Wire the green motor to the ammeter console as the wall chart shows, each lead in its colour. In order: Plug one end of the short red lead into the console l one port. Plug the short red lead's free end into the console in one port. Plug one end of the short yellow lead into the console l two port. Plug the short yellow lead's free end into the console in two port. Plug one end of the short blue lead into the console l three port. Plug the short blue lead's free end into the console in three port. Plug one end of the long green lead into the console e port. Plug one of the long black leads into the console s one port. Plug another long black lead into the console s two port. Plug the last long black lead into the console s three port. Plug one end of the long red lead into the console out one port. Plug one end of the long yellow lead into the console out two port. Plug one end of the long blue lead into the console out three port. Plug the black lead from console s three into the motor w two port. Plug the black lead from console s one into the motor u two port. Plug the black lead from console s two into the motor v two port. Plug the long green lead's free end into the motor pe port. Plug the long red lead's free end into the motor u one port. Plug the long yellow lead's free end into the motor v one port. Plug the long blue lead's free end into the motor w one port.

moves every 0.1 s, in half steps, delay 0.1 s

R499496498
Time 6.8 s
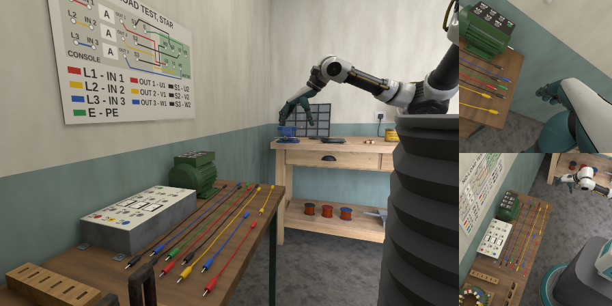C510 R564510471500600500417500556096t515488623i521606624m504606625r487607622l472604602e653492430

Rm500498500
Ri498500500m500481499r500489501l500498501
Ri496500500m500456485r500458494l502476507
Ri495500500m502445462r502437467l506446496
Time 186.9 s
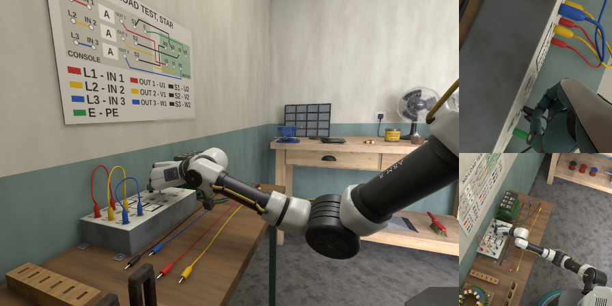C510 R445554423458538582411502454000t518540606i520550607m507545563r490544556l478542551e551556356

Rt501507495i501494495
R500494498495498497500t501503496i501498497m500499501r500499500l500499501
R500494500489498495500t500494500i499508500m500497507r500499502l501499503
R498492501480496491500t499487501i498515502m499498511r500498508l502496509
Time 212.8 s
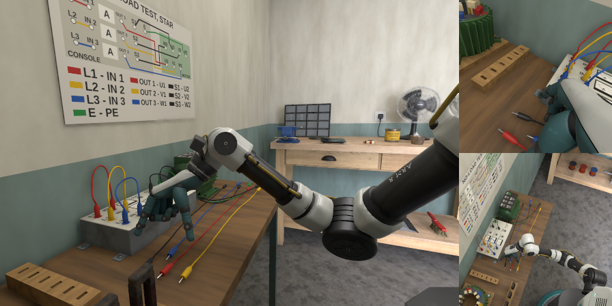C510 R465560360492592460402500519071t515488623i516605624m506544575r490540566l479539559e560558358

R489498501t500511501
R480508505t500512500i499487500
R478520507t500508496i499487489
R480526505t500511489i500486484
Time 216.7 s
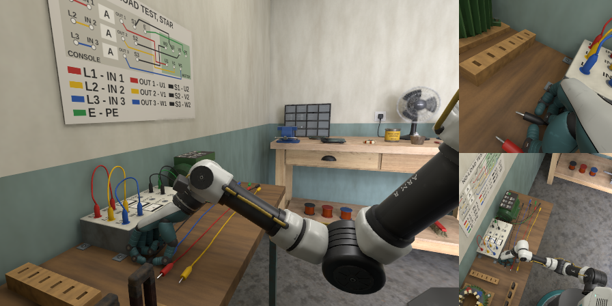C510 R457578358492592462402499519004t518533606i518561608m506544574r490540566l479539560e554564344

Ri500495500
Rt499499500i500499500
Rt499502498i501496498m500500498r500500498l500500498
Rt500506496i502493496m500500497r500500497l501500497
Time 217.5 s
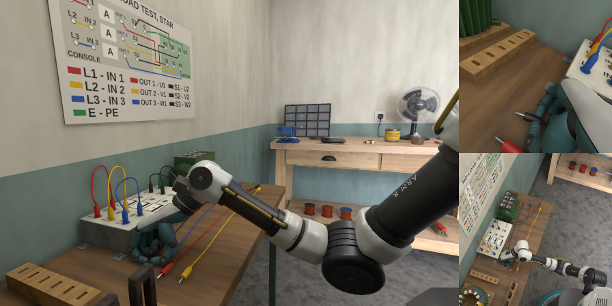C510 R457578358492592462402499519000t519536604i519556606m506544570r490540562l479540556e554564344

R508470502502498500500t502517491i503484491m500500497r500500497l500500498
R515456508510494502500t501516491i502484491m500500497l500500498
R525452516520490503500t501511494i501488494m500500497r500501497l500501498
R533454527526488502500t500507497i501492497m500500497r500501497l500501498
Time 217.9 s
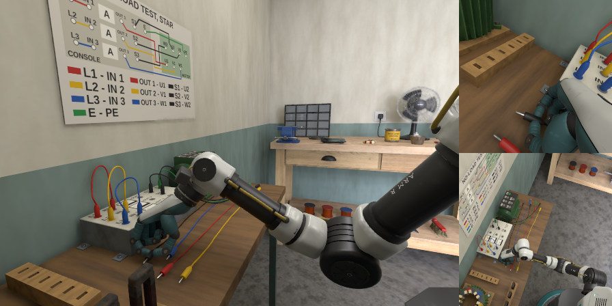C510 R459573359492594466401498517000t518536605i519556607m507544566r490540559l479540553e554563347

R537458534530486503500i500492496m500500497l500501498
R537462540534484504500t502508496m500501498r500501499
R533464541536484505500m500501498l500501499
R524464543535484507500
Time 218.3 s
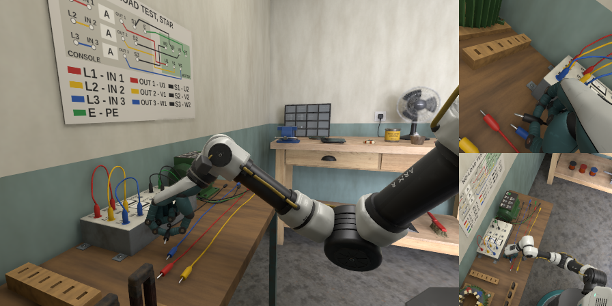C510 R466566368492599487400493506000t518536606i520556608m507544563r490541557l478541551e559561354

R520464544533484506500r499502499
R515466547534484504500
R510468550536484505500
R503470552536484505500
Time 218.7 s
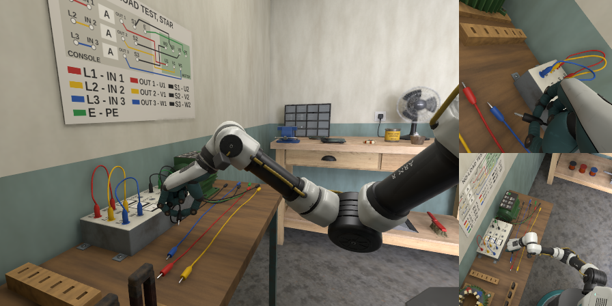C510 R470558380488598513401489490000t518536606i520556608m507545562r490543556l478542551e565555362

R501472554536484505500
R496472557536484505500
R489474559536484505500
R485476560535484507500
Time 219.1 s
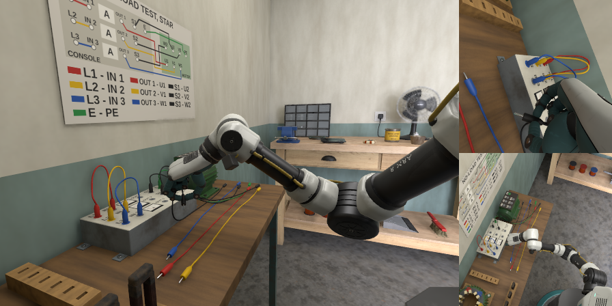C510 R469554391483593533403490478000t518536606i520556608m507545562r490543556l478542551e566552366

R478478563535486507500
R475478566536486505500t502510495i501490494
R469478567536484505500t502509495i501491494
R465480566534484504500t502510495
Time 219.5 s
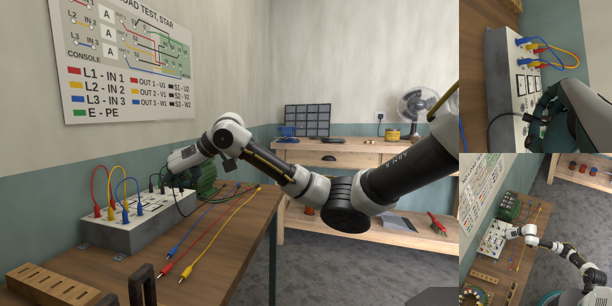C510 R464549406475581553406494465000t518536606i519556608m507545562r490543556l478542551e563550368

R463484565533486506500t502512494i502489493
R466486555528488505500t502514493i502487492
R476490539520490503500t502516491i503485490
R486490521512494503500t502515492i503486491
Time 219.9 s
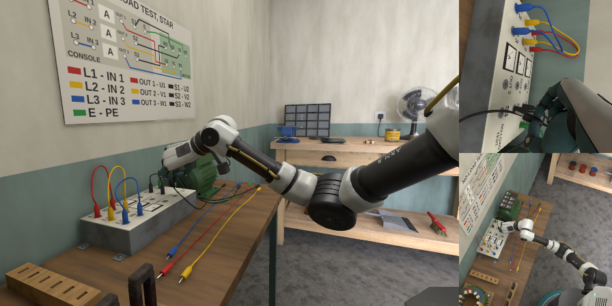C510 R456546419467568565410499456000t519536606i519556608m507545562r490543556l478542551e556547368

Rt502510495i502490494r500501499
R500494498502500500500t501507496i501492495
hold
Ri502492495
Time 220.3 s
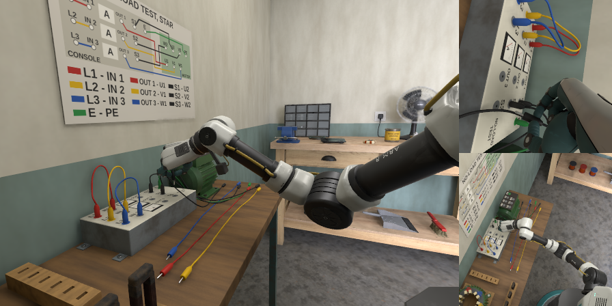C510 R455546421465565567411500454000t519536606i518556608m507545562r490544555l478542551e555547368

R500498498
R500504500
R500512500496500499500
R498520501494500499500
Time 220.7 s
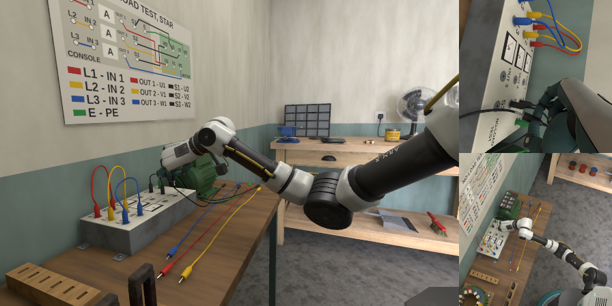C510 R455547422466566567411500454000t519536606i519556608m507545562r490544555l478542551e554547367

R495522503494500499500
R495522503494500499500
R498518501
R500514500498498500500
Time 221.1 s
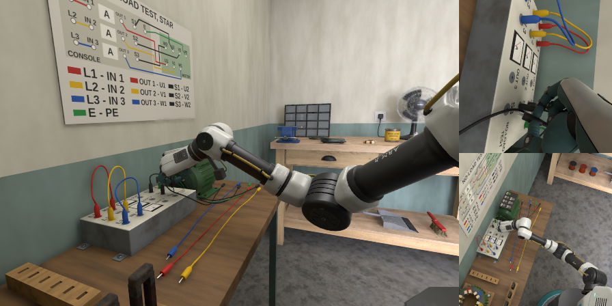C510 R454552423466569564411499454000t519536606i519556608m507545562r490544555l478542551e553547367

R502510499
R502506499
R503504497
R503504495
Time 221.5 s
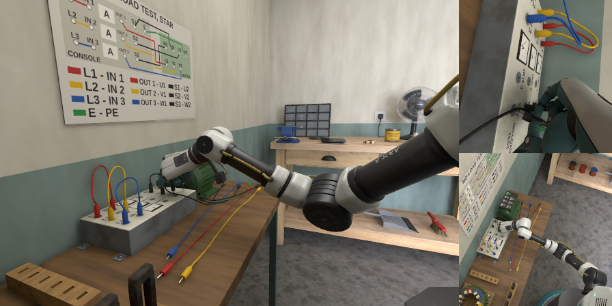C510 R454555423466569563412499453000t519536605i519556608m507545562r490544555l478542551e554547366

R506504493t502510496i501490494r500500501
R506504491t502511494i501488492
R507502489t503513493i503487491
R507504489t503515492i503485490
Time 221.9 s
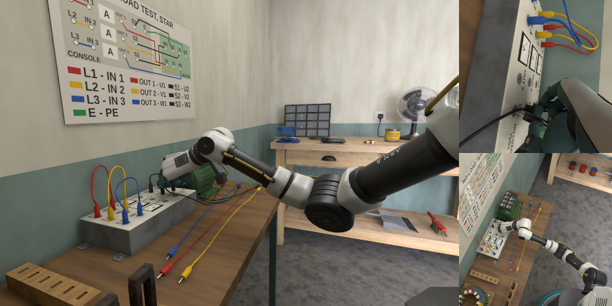C510 R454555422466569563412499453000t519536605i521556608m507545562r490544556l478542551e555548366

R507498489504502501500t502513493i500486490
R507496489518502509500t502515492
R507496487534500519500t502517490i504484489
R508498485544500523500t502518489i503483488
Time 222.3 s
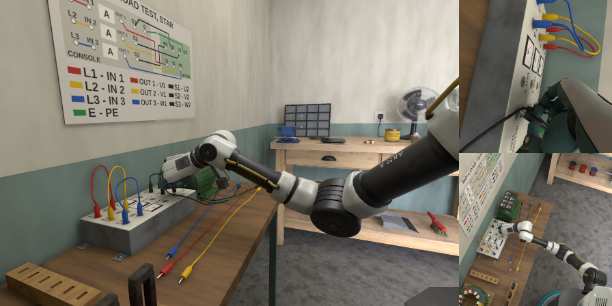C510 R455555420463559571411499454000t520536606i519556607m507545562r490544556l478542551e560552364

R508500485544500523500
R503502488529500515500
R501506494
hold
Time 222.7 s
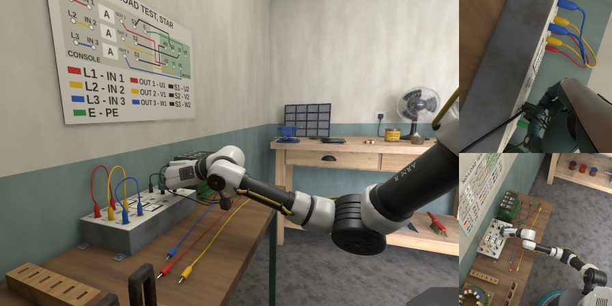C510 R456554419457539581411499454000t520536606i519556607m507545562r490544556l478542551e565557360

hold
hold
R502500499
R500494498499500498500
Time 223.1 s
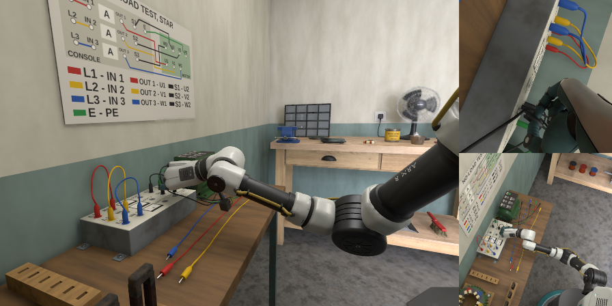C510 R456554419457539581411499454000t520536606i519556607m507545562r490544556l478542551e565557360

R498488501493500496500
R496486507485500492500
R494488515475500485500t501515492i502487491r500500499
R491494518469500482500t501510495i502491494m500501499l500501499
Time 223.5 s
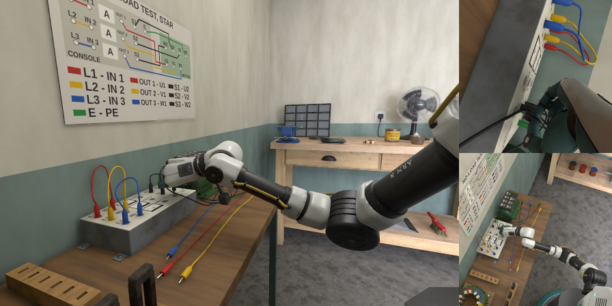C510 R455553420459547578411499454000t520536606i519556607m507545562r490544556l478542551e564556362

R492494515471500485500t500509496i501492495
R496496509478500488500t501508496
R499496504487500495500m500500501l501499501
Ri501493495
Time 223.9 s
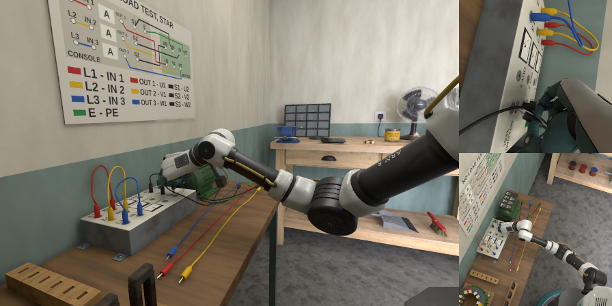C510 R454554423465565568411500454000t520535606i519556607m506546561r490544555l478543550e556549366

R502496499500500500500i501493496m500499501
hold
hold
hold
